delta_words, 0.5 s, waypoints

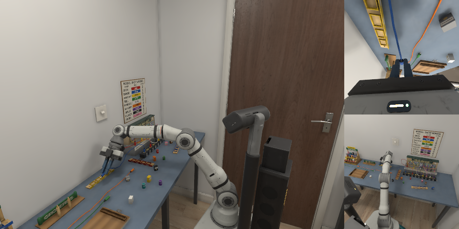R -360 534 797, -28 78 -56, 96 17 -24, 10. Base. Camera 622, 0 27 96, 100 1 0

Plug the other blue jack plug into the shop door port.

R right 20 up 144 away 57 tipaway 25 ccw 16 tipleft 18 close 10 B500500500
